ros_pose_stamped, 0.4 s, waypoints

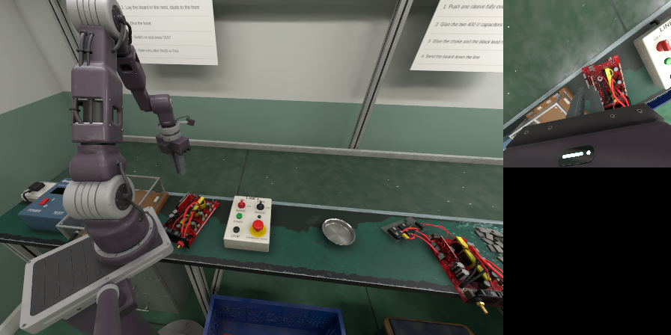R 326 248 924, -1 -1 -100, 38 -93 1, 13. Camera 164 -392 1400, 49 62 -61, 79 -62 0
pose: {position: {x: 0.3258, y: 0.2481, z: 0.9245}, orientation: {x: 0.981, y: 0.192, z: -0.006, w: 0.005}}
gripper: {position: 0.0126}

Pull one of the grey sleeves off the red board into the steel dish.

pose: {position: {x: 0.3320, y: 0.2568, z: 0.8199}, orientation: {x: 0.968, y: 0.251, z: 0.000, w: 0.000}}
